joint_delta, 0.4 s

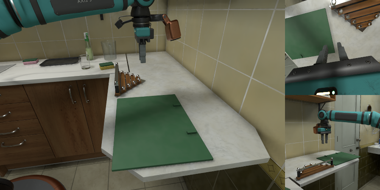R joints 4 9 75 0 95 20, 745 -43 1092, 0 0 -100, 40 91 0, 30. Camera 424 -580 1270, 44 75 -49, 85 -52 -3

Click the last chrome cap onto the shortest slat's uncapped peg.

done
